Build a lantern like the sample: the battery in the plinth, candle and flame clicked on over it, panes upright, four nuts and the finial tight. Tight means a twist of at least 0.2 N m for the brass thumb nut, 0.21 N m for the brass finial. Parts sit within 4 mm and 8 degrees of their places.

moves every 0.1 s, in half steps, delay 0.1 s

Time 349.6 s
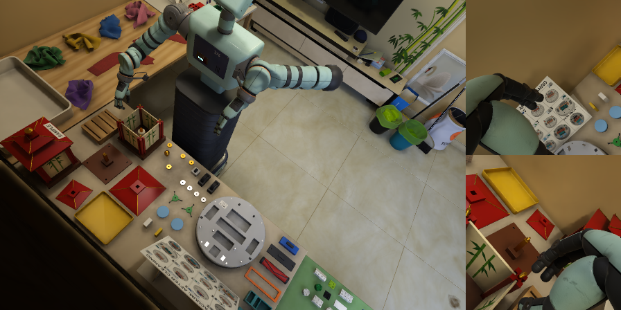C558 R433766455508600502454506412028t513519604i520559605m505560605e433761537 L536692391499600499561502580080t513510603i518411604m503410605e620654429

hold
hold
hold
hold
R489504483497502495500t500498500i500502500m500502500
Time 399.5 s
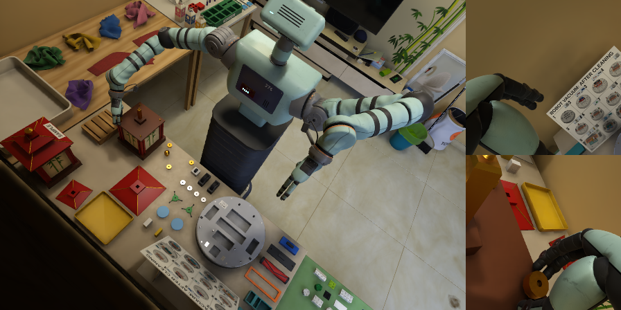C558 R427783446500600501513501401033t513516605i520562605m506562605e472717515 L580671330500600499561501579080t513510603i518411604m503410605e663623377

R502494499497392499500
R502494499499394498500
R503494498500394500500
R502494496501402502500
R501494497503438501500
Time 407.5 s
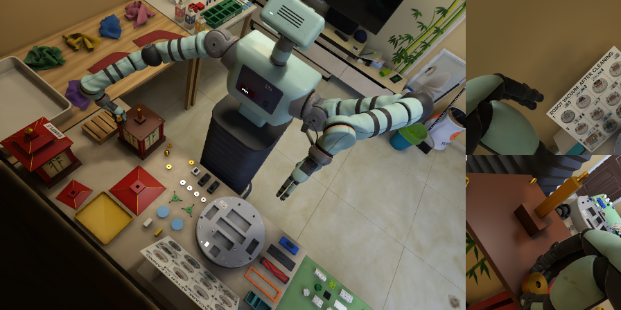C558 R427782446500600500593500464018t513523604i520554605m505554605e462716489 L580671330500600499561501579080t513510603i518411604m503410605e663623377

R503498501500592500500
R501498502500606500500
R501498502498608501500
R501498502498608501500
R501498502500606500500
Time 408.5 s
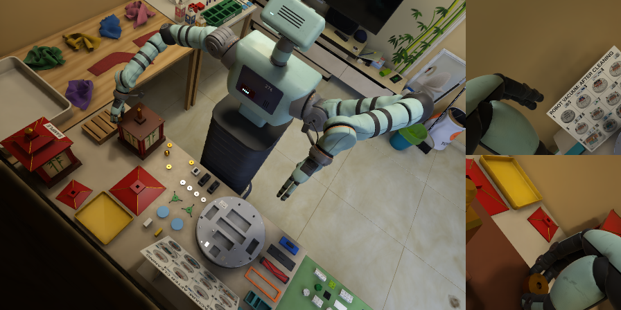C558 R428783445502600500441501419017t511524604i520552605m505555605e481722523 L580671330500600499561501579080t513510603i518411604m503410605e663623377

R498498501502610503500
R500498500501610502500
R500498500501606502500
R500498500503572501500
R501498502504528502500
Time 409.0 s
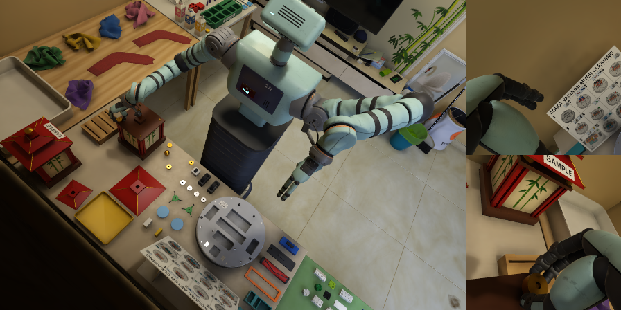C558 R427782446501600498400501498018t513523604i520553605m505554605e494742508 L580671330500600499561501579080t513510603i518411604m503410605e663623377

hold
hold
hold
hold
R501498502500498500500t500507498i499497499m500496499
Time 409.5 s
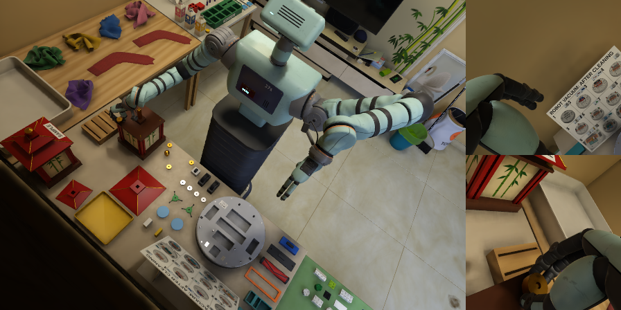C558 R427782446500600500401500510018t513523604i520553605m505554605e496745503 L580671330500600499561501579080t513510603i518411604m503410605e663623377

R501498502500494500500t500501500i500499500m500499500
R499498503500492500500t500499500i500501500m500501500
R499498503500486500500t500499500i500501500m500502500
R501498502500452500500t500498500i500502500m500503500
R500498500500414500500t500498500i500503500m500503500
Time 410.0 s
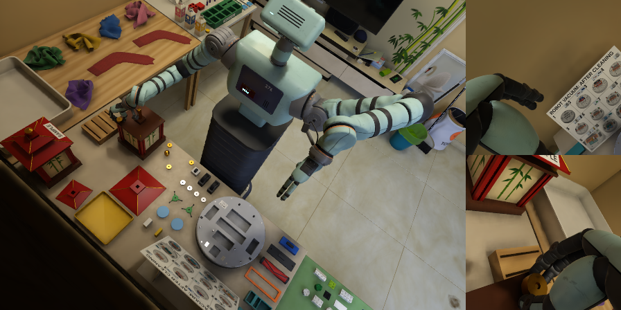C558 R427782446500600500400500498021t513521604i520555605m505556605e493741509 L580671330500600499561501579080t513510603i518411604m503410605e663623377

R501498502499396498500t499495500i500506500m500505500
R501498502499392498500t499495500i500506500
R501496502497398499500t499494500m500503500
R499496503496402498500m500502500e438412511
R497496502499404498500
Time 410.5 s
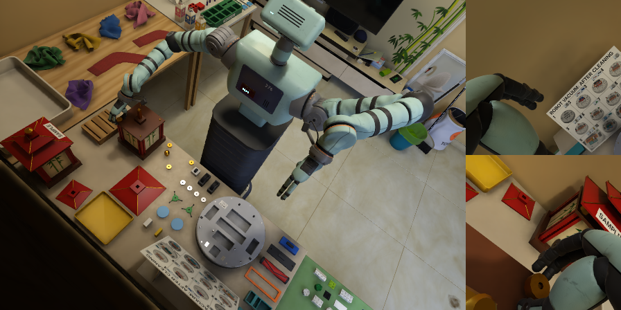C558 R428783445500600501437501422032t513517604i520561605m505561605e480720523 L580671330500600499561501579080t513510603i518411604m503410605e663623377

R496496500498402501500t499499500
R499496498497398499500t499501500
R502494499496396498500i500499500
R504496502499394498500t500506500i500494500m500498500
R504496500500394500500t501509499i499496499m500496499
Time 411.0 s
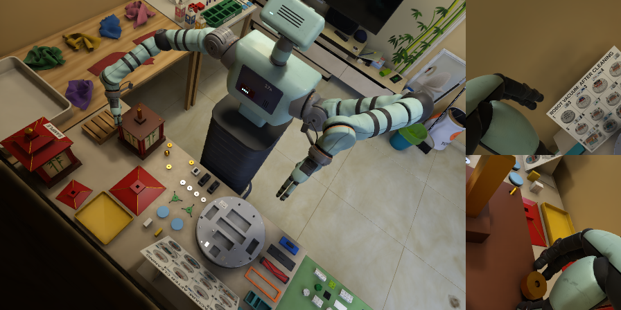C558 R427783446500600500537500407035t512515604i520564605m505562605e468717508 L580671330500600499561501579080t513510603i518411604m503410605e663623377

R503496498501394502500t501500500i500499500m500501500
R502496499501396502500t500497500
R500494500503426501500m500502501
R500494500503470501500
R501496502503494501500
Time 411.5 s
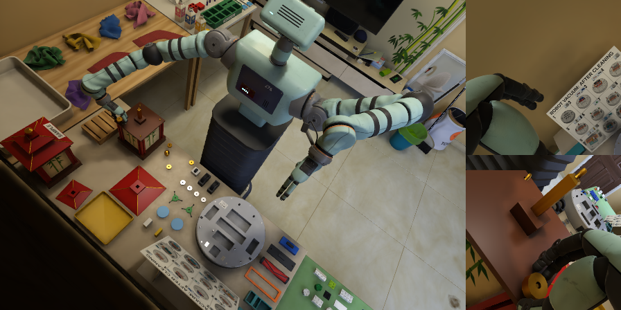C558 R427782446501600499594499465033t513517604i520562605m505562605e462716488 L580671330500600499561501579080t513510603i518411604m503410605e663623377

hold
Rt500501500i500498500m500498500
Rt500505500i500495500m500495500
R502498499i500495500m500495500
Rt500504500i500494500m500494500
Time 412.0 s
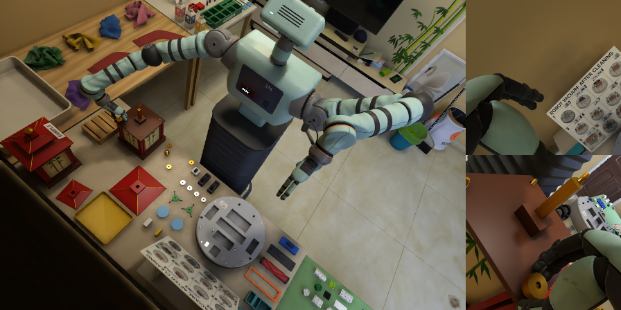C558 R427782446500600499594499466027t513519604i520559605m505559606e461716487 L580671330500600499561501579080t513510603i518411604m503410605e663623377

Rt500504500i500494500m500494500
Rt500504500i500494500m500494500
Rt500504500i500500499m500494499
Rt500503499i499497499m500498499
Rt501509498i499494498m500497498
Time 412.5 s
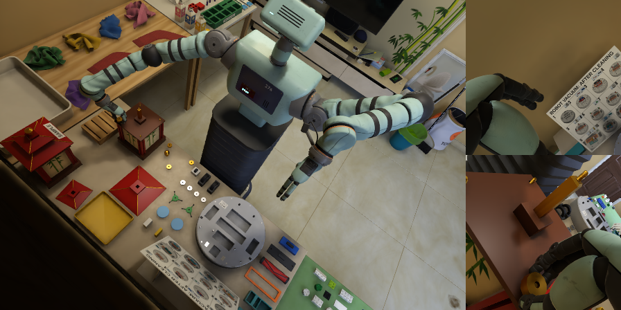C558 R427782445500600500594499466019t513523604i520555605m505553606e462716487 L580671330500600499561501579080t513510603i518411604m503410605e663623377

Rt501510497i499493498m500496497
Rt501508498
Rm500496498
Rt501508498
Rt501510497m500495498
Ri499493498
R501496502500532500500t501512497i499492498m500494498
R501496502500578500500
R502498503500602500500
R502496503500608500500
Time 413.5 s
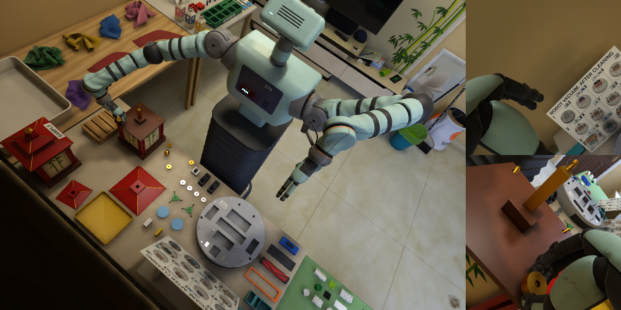C558 R427783445500600500574500433017t512524604i521554605m506553605e465717501 L580671330500600499561501579080t513510603i518411604m503410605e663623377

R502498503498608501500t503512497
R501498502498608501500
R501498502500604500500
R504498502498598501500
R506500498497596499500e533510536
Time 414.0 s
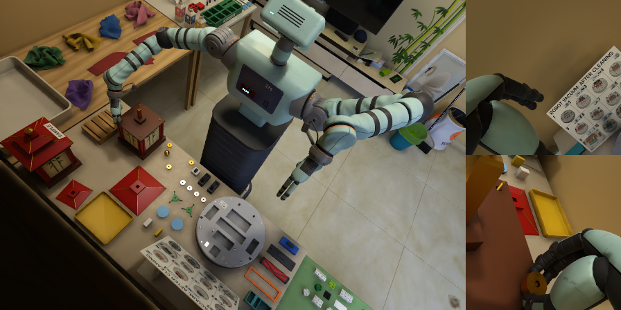C558 R427783446500600502483502402017t512524604i521554605m506553605e473712521 L580671330500600499561501579080t513510603i518411604m503410605e663623377

R507500496497598499500e565576516
R504498500498602501500t506512497e579604490
R503498501498608501500
R502498499499610503500
R501498497501610502500
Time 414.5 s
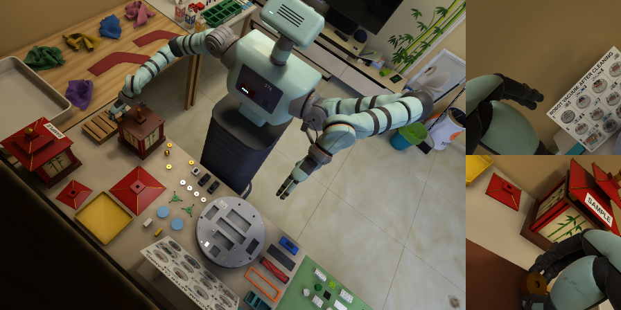C558 R427783446501600499409501458017t512523604i521554605m506552605e490735515 L580670330500600499561501579080t513510603i518411604m503410605e663623377

R502498496501594502500
R502498496501550502500
hold
hold
R501498497500502500500
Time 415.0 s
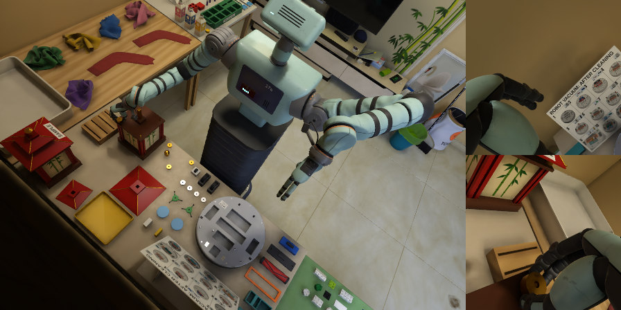C558 R427783446500600499401500510017t513523604i521553605m505552605e497745503 L580671330500600499561501579080t513510603i518411604m503410605e663623377

hold
hold
R501498497500496500500t503508498i499496499m500498499
R501498497500492500500t500501500i500499500m500499500
R501498497500492500500t500499500i500501500m500501500
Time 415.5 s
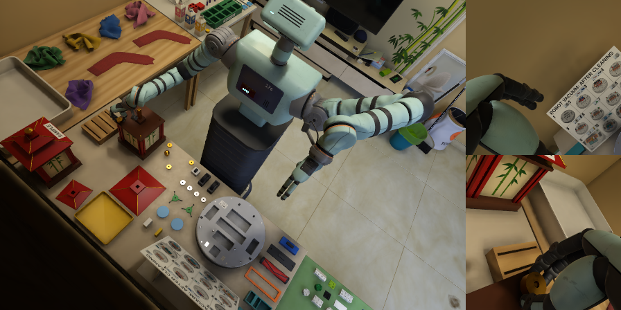C558 R427783446500600499400500510017t513523604i521554605m505552605e496745503 L580671330500600499561501579080t513510603i518411604m503410605e663623377

R501498497500486500500t500499500i500502500m500502500
R501498497500450500500t500498500i500502500m500502500
R501498497500414500500t500498500i500503500m500503500
R503498501500398500500t500494500i500507500m500508500
R504498502499394498500t500493500m500508500
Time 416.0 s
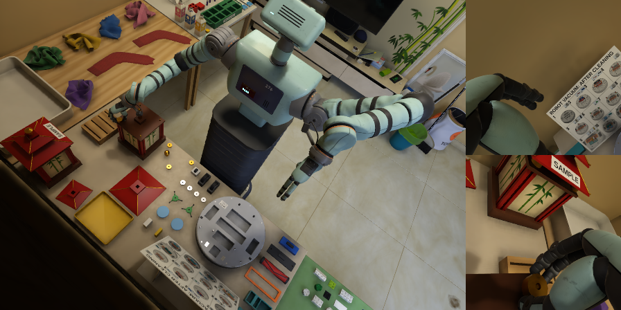C558 R427783445500600501407500462024t513520604i521557605m505556605e488732518 L580671330500600499561501579080t513510603i518411604m503410605e663623377

R504498502496394498500t500493500i499504500m500505500
R499498503497398499500
R493498504500402500500t499497500e451448486
R495496503499402498500t498498500
R501496497496396498500t498499500
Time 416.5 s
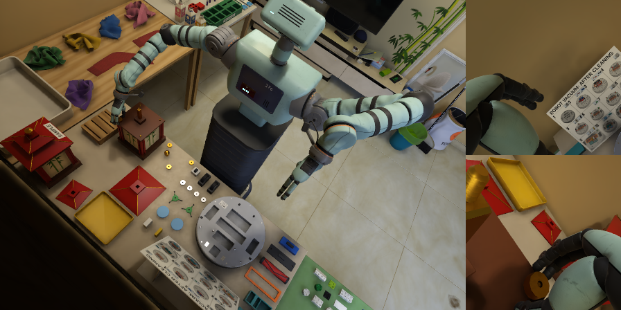C558 R427783446500600502480502402037t514513604i520563606m505562605e473714520 L580671330500600499561501579080t513510603i518411604m503410605e663623377

R503496498497394499500t499501500
R504496500498394501500t500507499i501493499m500498499
R507496503500394500500t501512499i501489499m500495499
R508498505502394499500t501515498i501489499m500494499
R508500509503396501500t500511498
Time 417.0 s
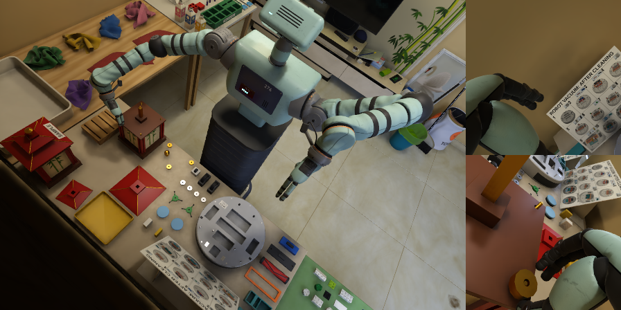C558 R427782444500600498572499430031t514520604i516567606m505559604e464717496 L579671329500600499561501579080t513510603i518411604m503410605e663623377

R506500510503428501500t499505499i503492499m500498500
R503498508503470501500t499490502i502505501m500506502
Rt499489502i502506501m500506501
hold
hold
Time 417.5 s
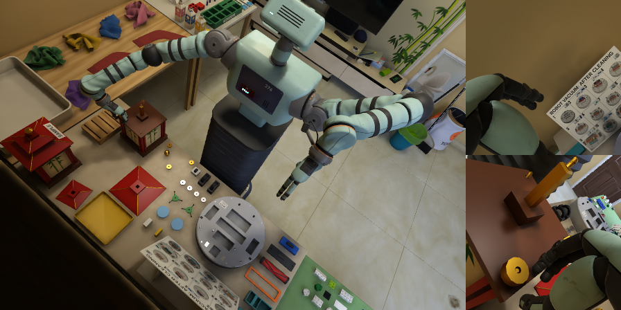C558 R427782446500600499594499466030t513519604i520561606m505561605e462716488 L580671330500600499561501579080t513510603i518411604m503410605e663623377

hold
R502498499
R502498499
hold
R503496501
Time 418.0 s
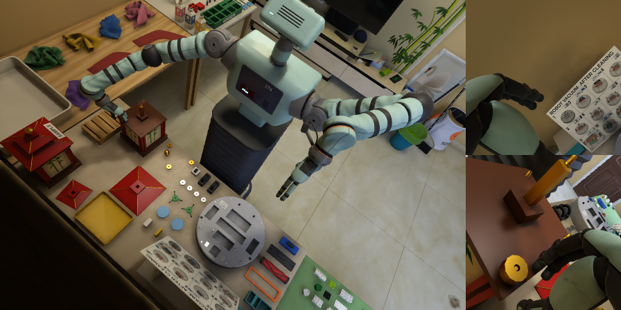C558 R427783445500600499594499466033t512517604i520562606m505562605e462716487 L580671330500600499561501579080t513510603i518411604m503410605e663623377

hold
hold
Rt500496500i500504500m500504500
Rt500494500i500505500m500506500
hold
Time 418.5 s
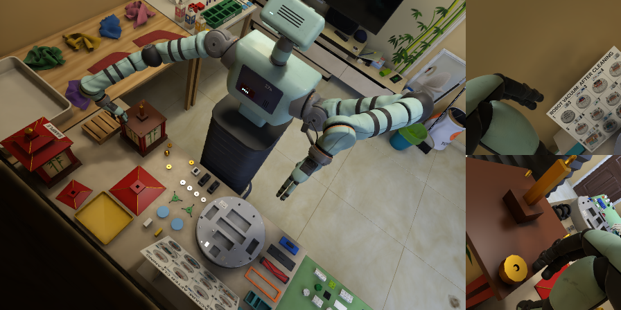C558 R427783445500600499594499466039t512514604i520565606m505565605e462716487 L580671330500600499561501579080t513510603i518411604m503410605e663623377

hold
hold
hold
R501490502
R503474501
R503462501
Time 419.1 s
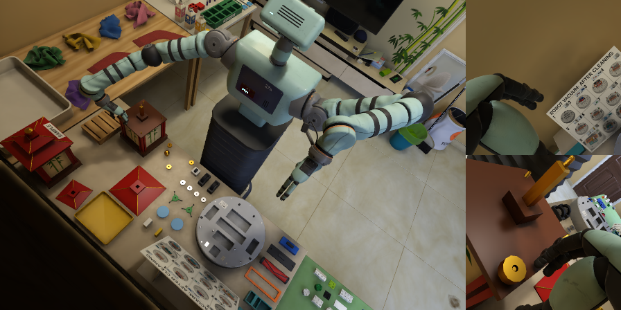C558 R427780445500600500594500466044t512511604i520567606m505568605e461715488 L580671330500600499561501579080t513510603i518411604m503410605e663623377

R504458502
R504464502
R503480501
hold
hold
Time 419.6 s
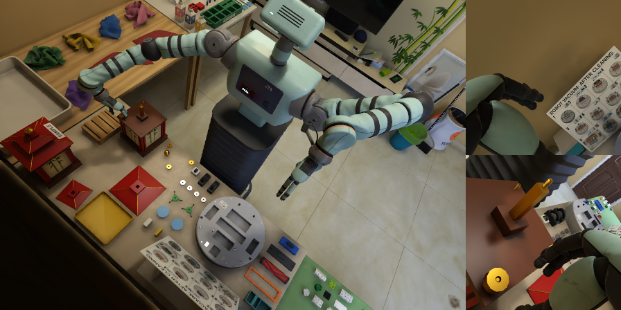C558 R427774445500600499594500466044t512511604i520567606m505568605e460712492 L580671330500600499561501579080t513510603i518411604m503410605e663623377

hold
hold
R502496503
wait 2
R505496516
R508498528501500502500
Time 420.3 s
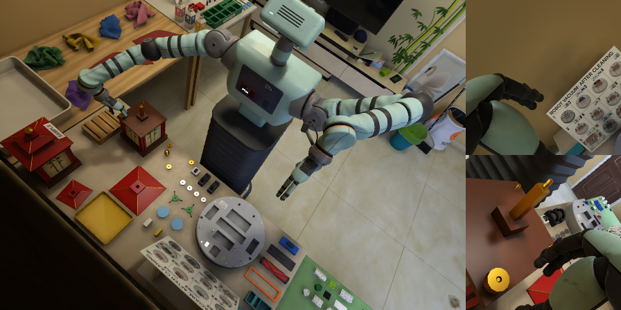C558 R427774446500600499594499466044t512511604i520567606m505568605e460712493 L580671330500600499561501579080t513510603i518411604m503410605e663623377

R508500531
R507502529
R506508517
R504514507
R503518501
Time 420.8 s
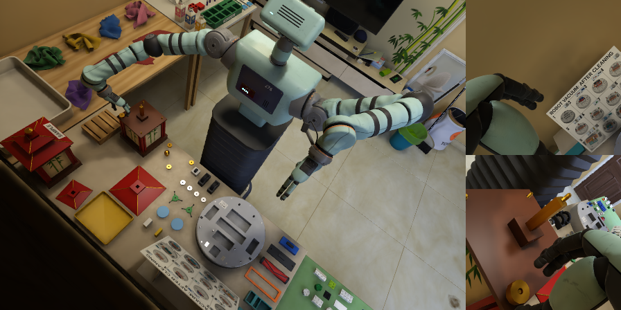C558 R429776452500600500594500466044t512511604i520567606m505568605e462713498 L580671330500600499561501579080t513510603i518411604m503410605e663623377

R502520499
R500520500
R503516501
R503508501
hold
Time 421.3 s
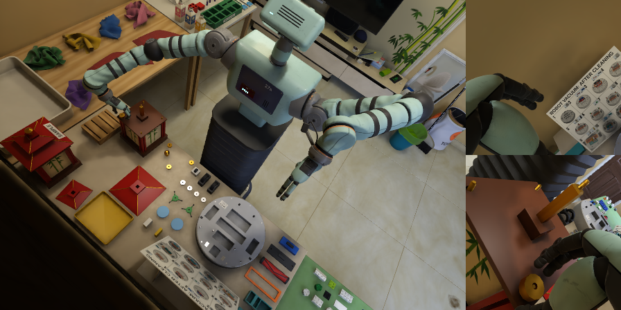C558 R429782452500600500594500466044t512511604i520567606m505568605e463716495 L580671330500600499561501579080t513510603i518411604m503410605e663623377

hold
hold
R502496499t500506500i500495500m500495500
R502496496
Ri500494500m500495500
Rt500504500i500494500m500495500
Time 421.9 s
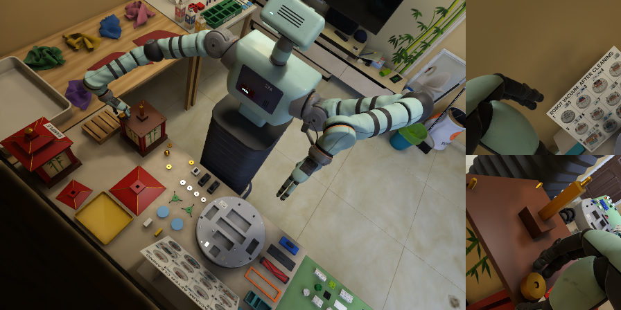C558 R429782452500600500594500466035t512515604i520563606m505564605e463716495 L580671330500600499561501579080t513510603i518411604m503410605e663623377

Rt500504500i500494500m500495500
R503498501500508500500t500504500i500494500m500495500
R503498501500546500500t500504500i500494500m500495500
R503498501500586500500t500504500i500494500m500495500
R502496503500604500500t500499500i500497500m500495500
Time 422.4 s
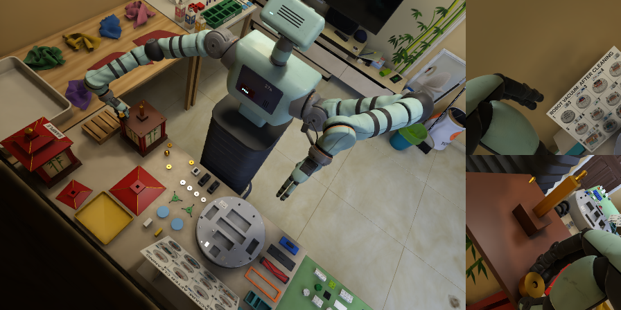C558 R429782452500600500588500452023t512520605i520555606m505557605e464716498 L580671330500600499561501579080t513510603i518411604m503410605e663623377

R500496504498608501500i499499499m500495500
R499496503498610501500t501499500m500495500
R501496502498608501500t501505499i499495499m500499499
R501498502499602503500t501511498i499492499m500496498
R499498503499594503500t501515497i499490498m499494497
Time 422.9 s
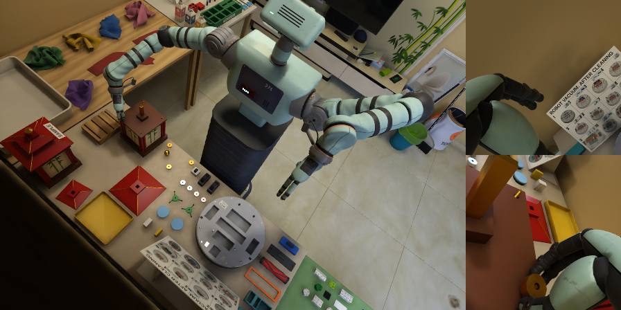C558 R429782452500600502495502400020t513521604i520553606m506554606e475712524 L580671330500600499561501579080t513510603i518411604m503410605e663623377

R503498501496590500500t501513497m499493497e528506529
R503498498496590500500i498491497e555562515
R500498500498596501500m500492497
R499496503499604503500t504513497
R499496503500610504500m500493497
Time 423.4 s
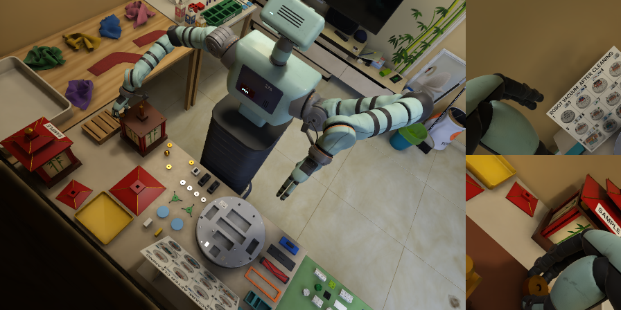C558 R429782452501600500419501441017t512523604i520551606m505554605e488727525 L580671330500600499561501579080t513510603i518411604m503410605e663623377

R500496500502610503500
R500496500502592503500
R503498501501550502500
hold
R501496502
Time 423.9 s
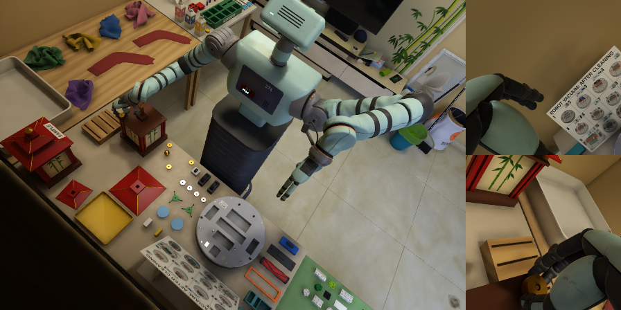C558 R429782452500600500401500511017t513523604i520551606m505554605e497743509 L580671330500600499561501579080t513510603i518411604m503410605e663623377

Rt502510497
Rt501506499i499495499m500496499
R503496501501496502500t500501500i500499500m500499500
R503496501501494502500t500499500i500501500m500501500
R501498502500492500500t500499500i500501500m500502500
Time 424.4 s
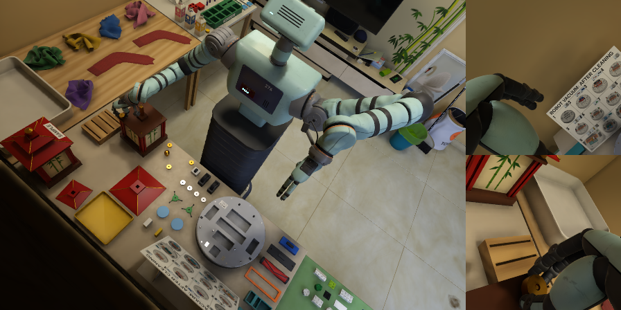C558 R429782452499600500400499509018t513522605i521552606m505554606e497743509 L580671330500600499561501579080t513510603i518411604m503410605e663623377

R500498500499476498500t500498500i500502500
R500496500500438500500t500498500i500502500m500503500
R501496502500408500500t500493499i499510499m500506499
R502498503499396498500i499508499
R503498501499396498500t500497500m500504500
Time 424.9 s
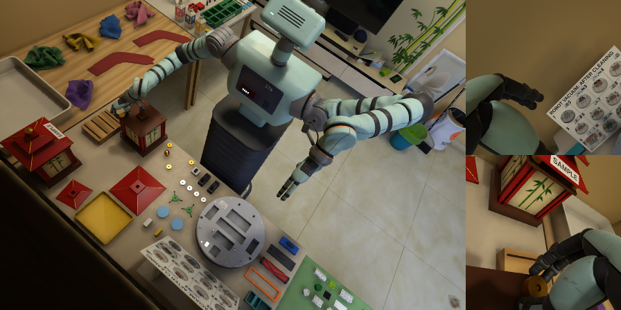C558 R429782452500600502410500457030t513517604i520559606m505560605e488727525 L580671330500600499561501579080t513510603i518411604m503410605e663623377

R503496501499404498500t500500501
R500494500498410497500
R495494503499414498500t500501500
R494494502500414500500t500501500
R499494498499408498500
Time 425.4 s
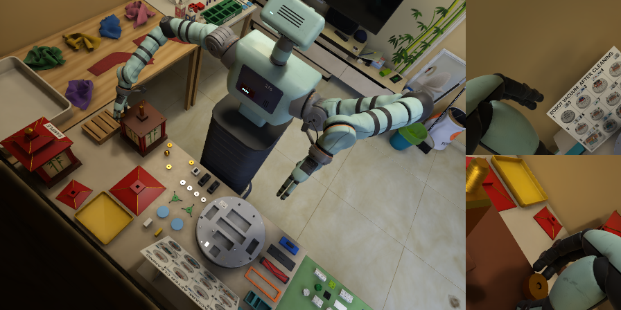C558 R429783452499600502477502403034t513516605i520562605m505562605e473708525 L580671330500600499561501579080t513510603i518411604m503410605e663623377

R502494499496400498500
R503496498498394497500
R503496498499392498500
R501496497500394500500
R501496497503394501500
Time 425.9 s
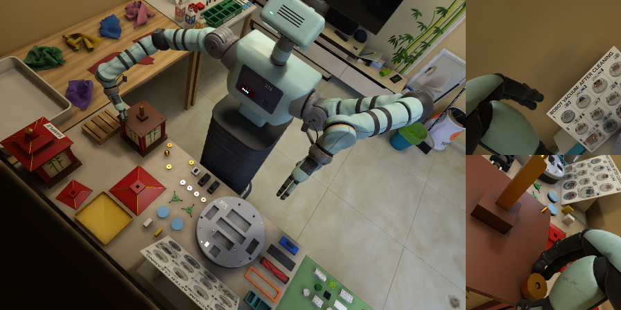C558 R429782452499600499568500426033t513516605i520562605m505562605e465715505 L580671330500600499561501579080t513510603i518411604m503410605e663623377

R502494499503418501500
R502494499502460499500
hold
hold
hold
